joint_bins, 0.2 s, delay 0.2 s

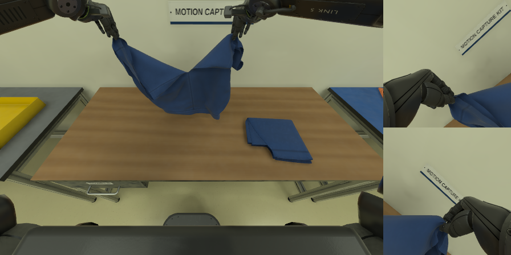R joints 131 32 -119 87 -108 51 -115, 672 -152 1286, 39 0 -92, 92 0 39, 0, tips 13 33 105, 17 45 106, 3 42 106, -10 38 102, -23 40 91. L joints 130 47 -118 85 76 -47 47, 674 274 1287, 39 0 -92, -92 0 -39, 0, tips 13 -33 106, 18 -44 106, 4 -44 106, -10 -38 102, -24 -40 92. Torso joints 776. Base. Head 0 52. Camera 131 1 1440, 62 0 -79, 0 -100 0

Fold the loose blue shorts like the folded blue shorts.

131 135 123 148 123 132 141 0 128 128 128 128 128 128 128 128 128 128 128 128 128 128 128 130 139 125 149 118 123 139 1 128 128 128 128 128 128 128 128 128 128 128 128 128 128 128 128 128 128 128 128 128
